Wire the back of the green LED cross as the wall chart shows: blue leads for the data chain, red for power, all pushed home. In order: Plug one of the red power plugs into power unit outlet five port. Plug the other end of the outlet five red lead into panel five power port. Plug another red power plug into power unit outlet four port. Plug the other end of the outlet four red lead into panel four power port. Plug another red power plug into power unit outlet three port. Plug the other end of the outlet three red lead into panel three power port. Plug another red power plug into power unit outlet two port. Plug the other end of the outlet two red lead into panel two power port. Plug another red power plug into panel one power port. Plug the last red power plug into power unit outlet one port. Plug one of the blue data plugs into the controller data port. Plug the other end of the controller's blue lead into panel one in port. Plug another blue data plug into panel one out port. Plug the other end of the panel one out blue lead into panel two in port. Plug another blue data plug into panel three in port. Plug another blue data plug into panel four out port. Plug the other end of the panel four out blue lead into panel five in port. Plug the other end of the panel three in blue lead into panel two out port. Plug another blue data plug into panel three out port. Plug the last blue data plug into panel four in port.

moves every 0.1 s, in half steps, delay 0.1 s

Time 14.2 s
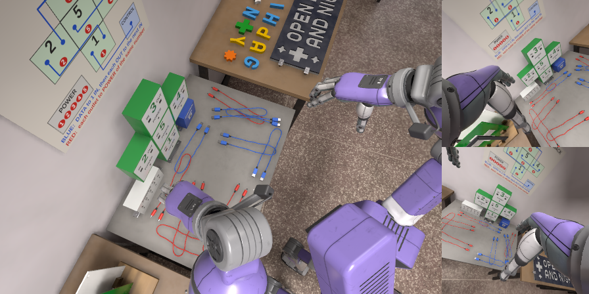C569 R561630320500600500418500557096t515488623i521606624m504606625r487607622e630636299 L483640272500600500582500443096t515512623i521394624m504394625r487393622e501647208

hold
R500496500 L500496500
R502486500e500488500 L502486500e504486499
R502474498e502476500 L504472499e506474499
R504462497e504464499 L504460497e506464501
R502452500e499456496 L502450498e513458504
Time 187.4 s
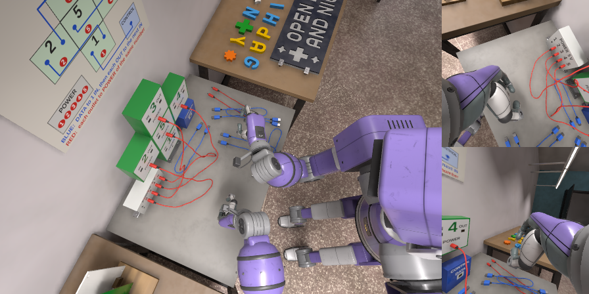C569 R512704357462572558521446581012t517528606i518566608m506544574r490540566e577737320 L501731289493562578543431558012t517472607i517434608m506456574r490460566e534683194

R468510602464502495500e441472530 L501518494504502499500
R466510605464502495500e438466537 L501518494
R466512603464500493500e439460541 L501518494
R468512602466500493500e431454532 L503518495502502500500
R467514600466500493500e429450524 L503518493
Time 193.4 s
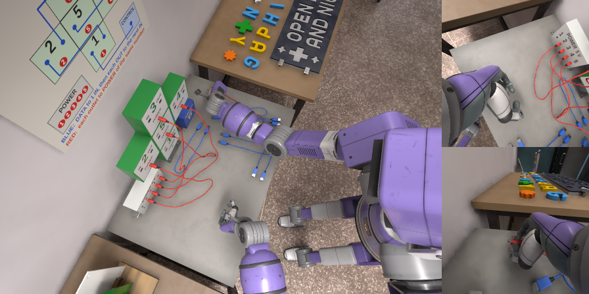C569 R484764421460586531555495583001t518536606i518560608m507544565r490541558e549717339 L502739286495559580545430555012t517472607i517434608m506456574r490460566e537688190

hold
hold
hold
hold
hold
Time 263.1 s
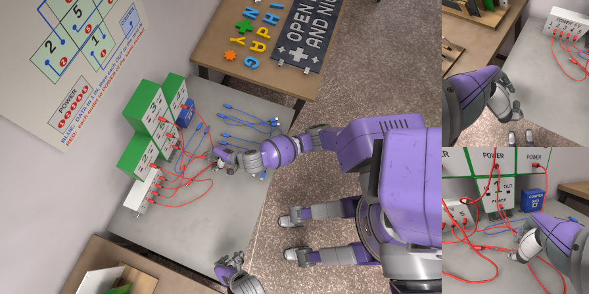C569 R484759330454585474450500586013t515527624i515566625m506544574r490540566e590731348 L506742246530578554582450527012t517472607i517434608m506456574r490460566e554685163

R442506487497482505500 L500500500
R444508485497482505500
R448510484497484505500
R463512479498488502500
R476514472498492500500
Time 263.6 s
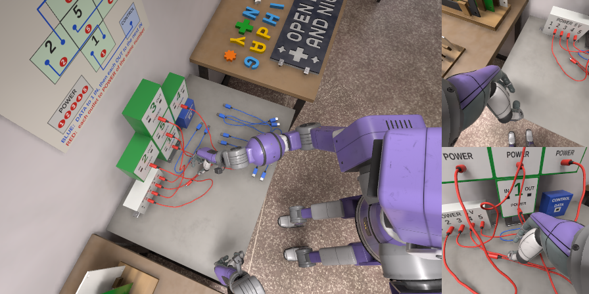C569 R470760326455582464437500578013t515527624i515566625m506544574r490540566e580729349 L506742246530578554582450527012t517472607i517434608m506456574r490460566e554685163

R486516470498494500500
R490514469
R495512476500498500500
R497508484500498500500
R499504494
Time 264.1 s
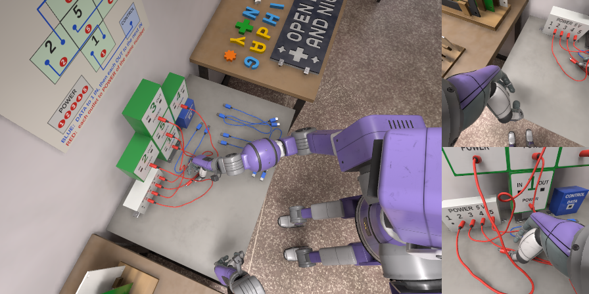C569 R467764319457582462434500575013t515527624i515566625m506544574r490540566e576730345 L506742246530578554582450527012t517472607i517434608m506456574r490460566e554685163

R500500498
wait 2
R498504492
R497508486
R496512482
R495512485e494502493
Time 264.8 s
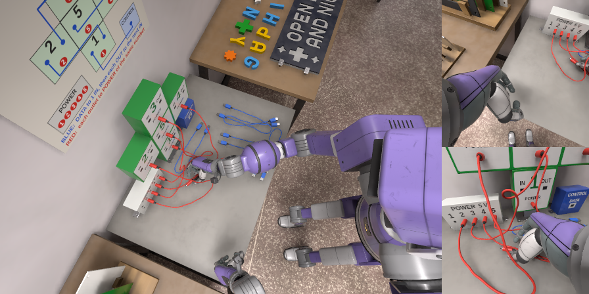C569 R467765317457582462434500575013t515527624i515566625m506544574r490540566e575731343 L506742246530578554582450527012t517472607i517434608m506456574r490460566e554685163

R496514491
R497514496
R497514496
R498512498
hold
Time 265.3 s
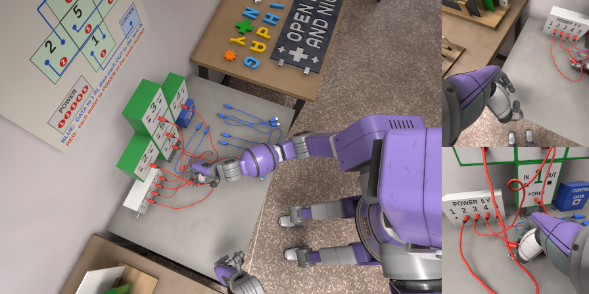C569 R466768315457582462434500575013t515527624i515566625m506544574r490540566e574731341 L506742246530578554582450527012t517472607i517434608m506456574r490460566e554685163

hold
hold
Rt500506500i500495500
hold
Ri501495500
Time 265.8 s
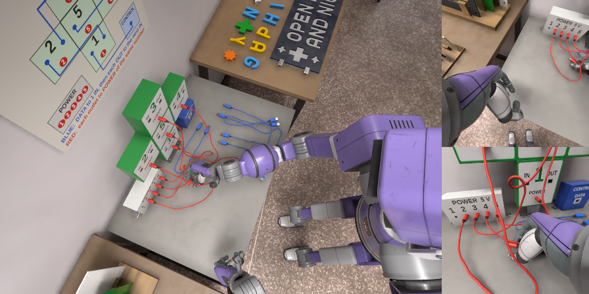C569 R466769315457582462434500575012t515528624i515566625m506544574r490540566e574731341 L506742246530578554582450527012t517472607i517434608m506456574r490460566e554685163

Rt500504500i501495500
Rt500504500i501495500
Rt500504500i500495500
Ri500498500
Rt501506498i501494498m500500499r500500499
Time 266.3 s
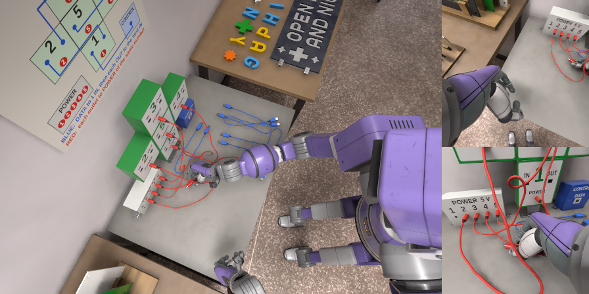C569 R466769315457582462434500575002t515535625i516559626m506544574r490540566e574731341 L506742246530578554582450527012t517472607i517434608m506456574r490460566e554685163

Rt501512496i502488496m500500497r500500497
Rt501516495i502484494
Rt501515495i502484494m500500497r500500497
Rm500500497r500500497
R502498502m500500497
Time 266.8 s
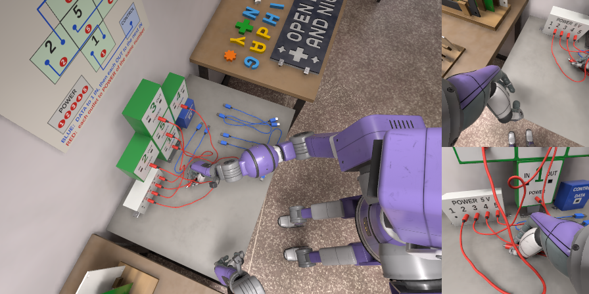C569 R466769315457582462434500575000t515537624i516557625m506544571r490540563e574731341 L506742246530578554582450527012t517472607i517434608m506456574r490460566e554685163

R505492503m500500497r500500497
R509484506
R512478508m500500497r500501497
R512480508
R507484507
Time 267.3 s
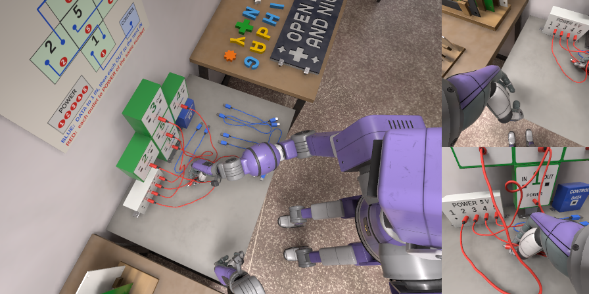C569 R468766316457582462434500575000t515537624i516557625m506544567r490541559e576731342 L506742246530578554582450527012t517472607i517434608m506456574r490460566e554685163

R505492503m500500497r500501498
hold
hold
hold
hold
R505500505
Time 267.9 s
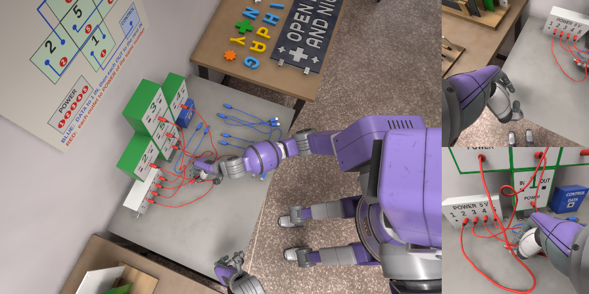C569 R469764317457582462434500575000t515537624i516557625m507544564r490542556e577731344 L506742246530578554582450527012t517472607i517434608m506456574r490460566e554685163

R512502510500504500500
R519506514500506500500
R524506518500506500500
R524506520500506500500
R524508520500508500500
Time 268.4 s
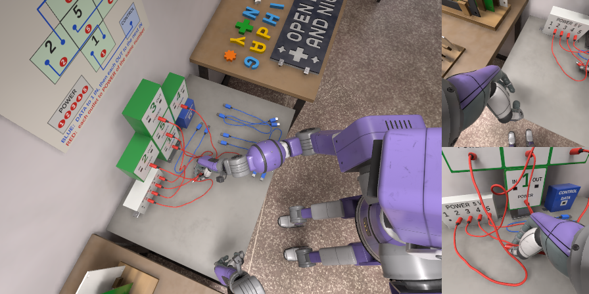C569 R473765320456582463436500577000t515537624i516557625m507544564r490542556e580731345 L506742246530578554582450527012t517472607i517434608m506456574r490460566e554685163

R523510514500508500500e522500508
R522508510500506500500e520500506
R520508508502506500500
R518510507500506500500
R515510505500506500500 L502500500
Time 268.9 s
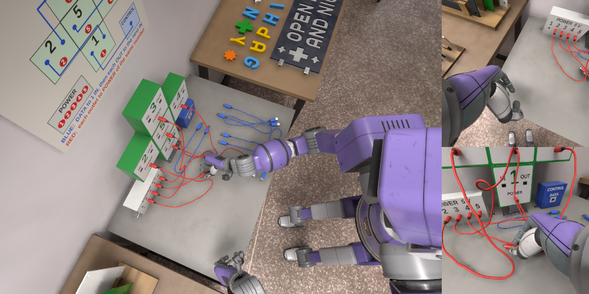C569 R479767323454582466441500581000t515537624i516557625m507544564r490542556e586732346 L506742246530578554582450527012t517472607i517434608m506456574r490460566e554685163

R515508505500506500500
R513506504
R509504502500502500500
hold
hold
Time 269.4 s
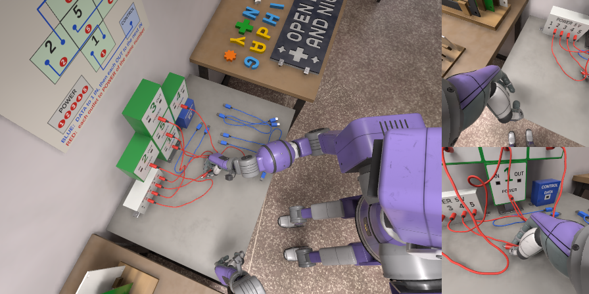C569 R481769325452582468444500583000t515537624i516557625m507544564r490542556e590733345 L506742246530578554582450527012t517472607i517434608m506456574r490460566e554685163

hold
Rt501512496i502488496
Rt501504498i501496498m500500504r500499504
Rt501494500i500506500m500499505r500497507
Rt500491500i499509500m500499509r500497507
Rt500491500i498510500r500499506
Ri499506500m500500505r500501504
Rt500498500i500502500
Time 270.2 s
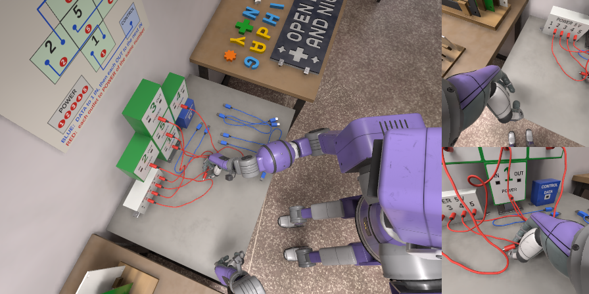C569 R482769325452582468444500583010t515529624i515565625m507543572r490539564e590733345 L506742246530578554582450527012t517472607i517434608m506456574r490460566e554685163

hold
Ri500499500
hold
R500498500
R502492502
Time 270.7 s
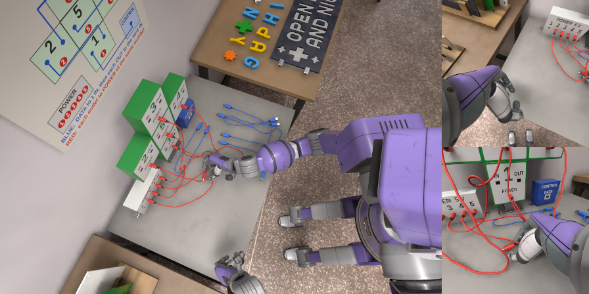C569 R482769325452582468444500583013t515527624i515567625m507543574r490540566e590733345 L506742246530578554582450527012t517472607i517434608m506456574r490460566e554685163

R505484503
R507478505
R505480505
R503486505
R500492502
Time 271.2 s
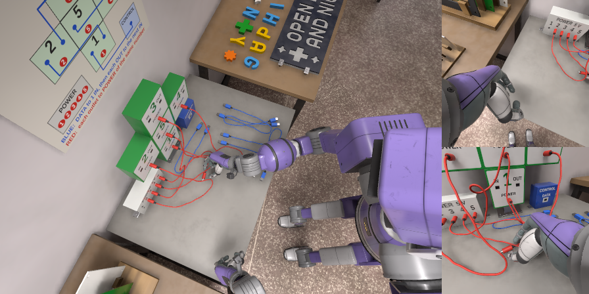C569 R483765325452582468444500583013t515527624i515566625m507543574r490540566e591732346 L506742246530578554582450527012t517472607i517434608m506456574r490460566e554685163

hold
hold
R500500500
hold
R500500500500498500500
R498500498500492500500t501505499i501495499m500500499r500500499
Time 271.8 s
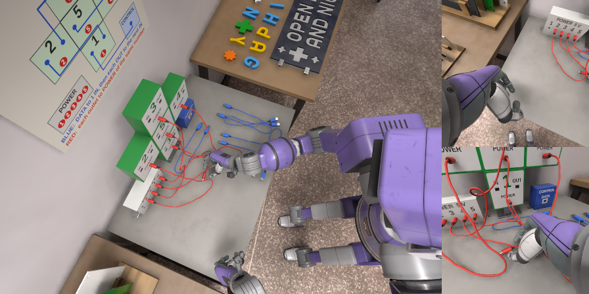C569 R483764326452582468444500583013t515527624i515566625m507543574r490540566e591732347 L506742246530578554582450527012t517472607i517434608m506456574r490460566e554685163

R495502497500486500500t500502500i500498500m499500500r500499500
R495502497500482500500t500502500i500498500r500499500
R495500497500480500500t500506499i500494499m500500499r500500499
R495500497500480500500t500499500i499500500m500500501r500501500e495480534
R495500497500482500500t500504499i500495499m500501500r500501499
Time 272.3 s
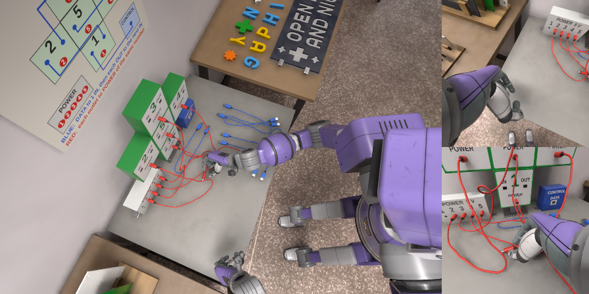C569 R482764325457582462433500574005t515532624i516561625m506543573r490540565e590730351 L506742246530578554582450527012t517472607i517434608m506456574r490460566e554685163

R495500497500482500500t500498501i500503501m500500501r500500501
R495502497500482500500t500503500i500497500r500499500
R495502497498482500500t500498501i500503501r500500501
R497500496500480500500
R495500497500480500500
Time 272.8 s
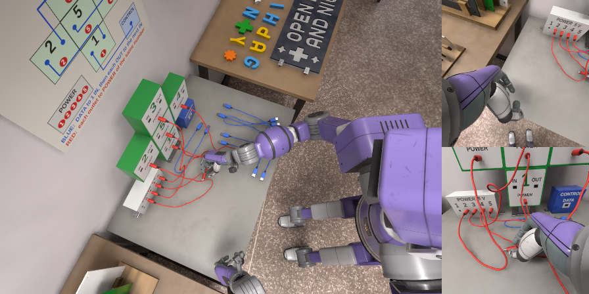C569 R481765323464582455422500562006t515532624i516562625m506543574r490540566e588725358 L506742246530578554582450527012t517472607i517434608m506456574r490460566e554685163

R495500497500482500500
R495500497500482500500
R497504496500484500500
R495506497498488500500
R497512496
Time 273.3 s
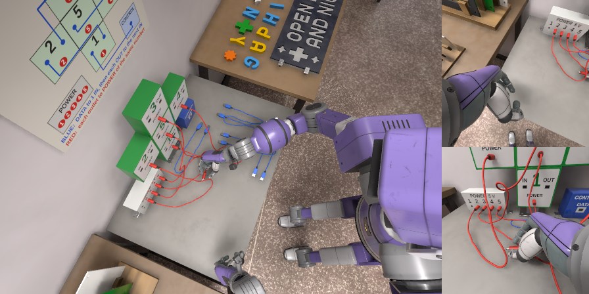C569 R480765322472582450413500549008t515530624i516563626m506543574r490540566e585720364 L506742246530578554582450527012t517472607i517434608m506456574r490460566e554685163

R497514496500498500500
R499516494
R499516496
R500512498
Ri499500500
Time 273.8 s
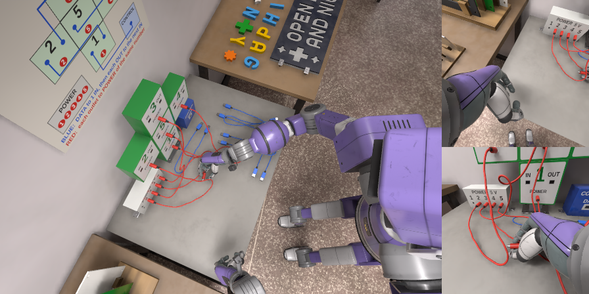C569 R480769321472582449412500547008t515530624i516564626m506543574r490540566e584720363 L506742246530578554582450527012t517472607i517434608m506456574r490460566e554685163

hold
hold
hold
Rt500503500i500497500
Rt500505500i501494500
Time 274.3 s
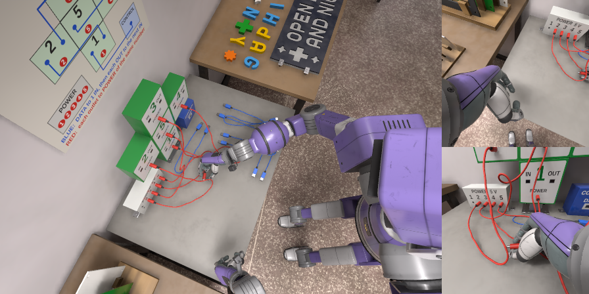C569 R480769321472582449412500547008t515530624i515564626m506543574r490540566e584721363 L506742246530578554582450527012t517472607i517434608m506456574r490460566e554685163

Rt500505500i501494500
Rt500505500i501493500
Rt500503499i500496499
Rt500509498i501490497m500500498r500500498
Rt501514496i502485495m500500497r500500497
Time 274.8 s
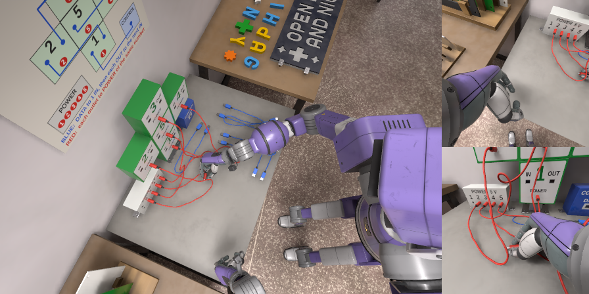C569 R480769321472582449412500548002t515534625i516558626m506543574r490541566e584721363 L506742246530578554582450527012t517472607i517434608m506456574r490460566e554685163

Rt501516495i502484494m500500497
Ri503485495m500500497r500500497
Rm500500497r500500497
Rt502516495m500500497
R506496501500504500500i502484494m500500497r500500497
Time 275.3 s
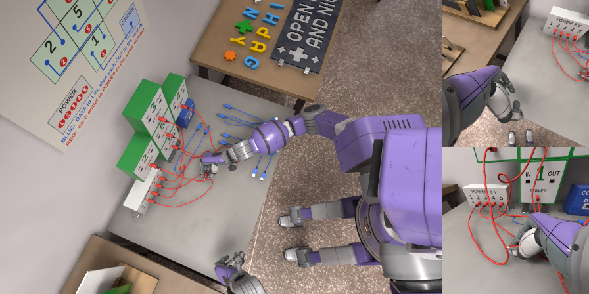C569 R480769321472582449412500548000t515535625i517556626m506543569r490541561e584721363 L506742246530578554582450527012t517472607i517434608m506456574r490460566e554685163

R511490502500508500500m500500497
R517484503500510500500m500500497r500501497
R520480506500512500500m500500497r500501497
R517484505500510500500e519502502
R511488504500508500500e511500502
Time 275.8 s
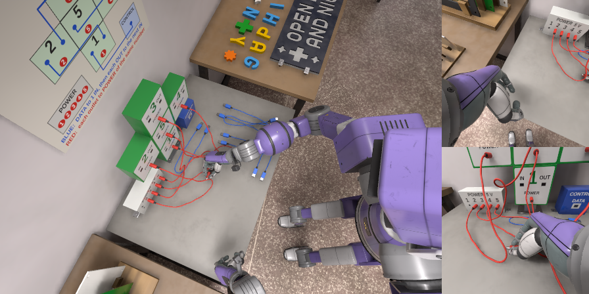C569 R483765322469582452416500554000t515536625i516555626m506544565r490542557e588722362 L506742246530578554582450527012t517472607i517434608m506456574r490460566e554685163

Rt501516494m500501498r500501499
hold
hold
hold
hold
R514498497500504500500
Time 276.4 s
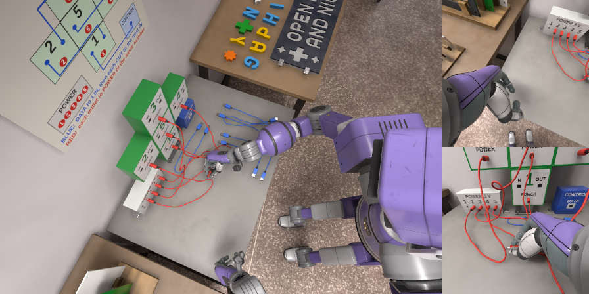C569 R484764323467582452417500556000t514536624i516556626m506545563r490543556e589722363 L506742246530578554582450527012t517472607i517434608m506456574r490460566e554685163

R527498494502508500500
R543500491502512498500
R549500490502514498500
R550498486502520498500
R549496478504526497500
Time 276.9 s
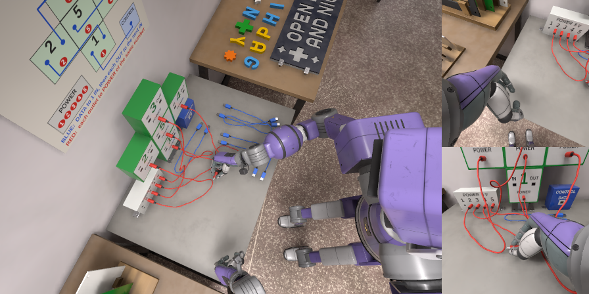C569 R492764321465582456422500563000t514536624i516556626m506545563r490543556e597725360 L506742246530578554582450527012t517472607i517434608m506456574r490460566e554685163

R545494472504532497500e535536440
R543494469504536497500e527536429
R540492467504538497500
R536492466503538495500
R532496465503538495500
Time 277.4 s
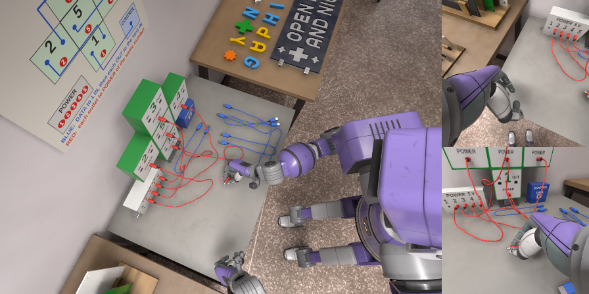C569 R503762315456584470443500582000t514536624i516556626m506545563r490543556e606733344 L506742246530578554582450527012t517472607i517434608m506456574r490460566e554685163

R527498464501538496500e499524416
R521502461502538498500e486518431
R512502461502538498500e472512442
R511502461500538498500e470510435
R511504463500538498500e477508427
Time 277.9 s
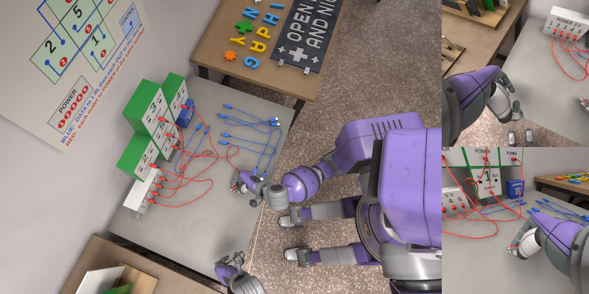C569 R510762307450586487474500597000t514536624i516556626m506545563r490543556e604739324 L506742246530579554582450527012t517472607i517434608m506456574r490460566e554685163

R511504463500538498500e479504425
R509502464500536500500e469500439
R503504467500534500500e461498457
R497506474500530500500e456498472
R487506484500526500500e455496479
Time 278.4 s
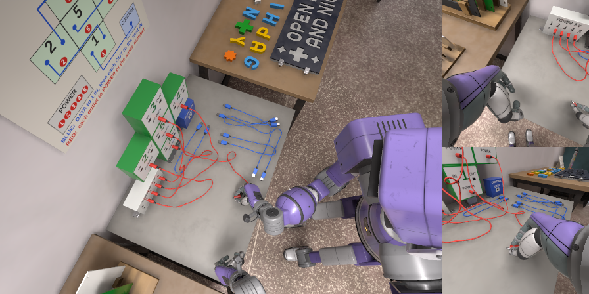C569 R512763298449586504508500600000t514536624i516556626m506545563r490543556e597740308 L506742246530579554582450527012t517472607i517434608m506456574r490460566e554685163

R480508490500522502500e457496480
R476508493500518502500e460494484
R476508495500516502500e462494485
R476508493501518504500e462492483
R476508493501518504500e462492485
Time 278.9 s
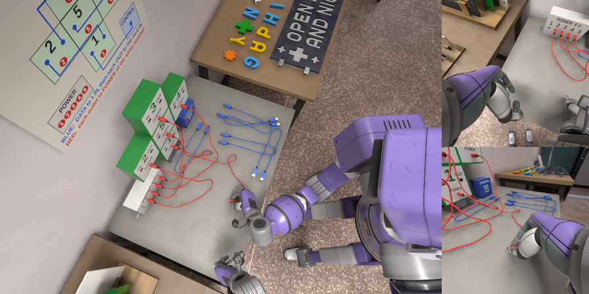C569 R507765296449585514527500596000t514536624i516556626m506545563r490543556e586738303 L506742246530579554582450527012t517472607i517434608m506456574r490460566e554685163

R476508495501516504500e465490489
R481510498501512504500e470492494
R484512499501508504500e477494498
R486514503501506504500e480496504
R488510502e483496507
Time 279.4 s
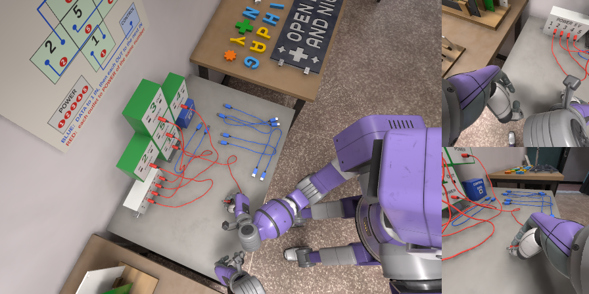C569 R502767295448583522539500592000t514536624i516556626m506545563r490543556e578736301 L506742246530579554582450527012t517472607i517434608m506456574r490460566e554685163

R492508502500502502500e487498507
Re493498504
hold
hold
hold
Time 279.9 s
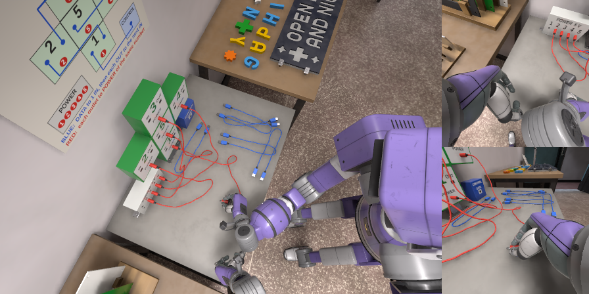C569 R500768295447582523541501591000t514536624i516556626m506545563r490543556e575736302 L506742246530578554582450527012t517472607i517434608m506456574r490460566e554685163

Rt502512497i502488496
Rt501504499i501496499
Rt500499500i500501500
Rt500499500
Rt500498500i500502500
Rt500498500i500502500
Rt500494499i499507499m500500502r500499502
Rt500491499i498510499r500499505
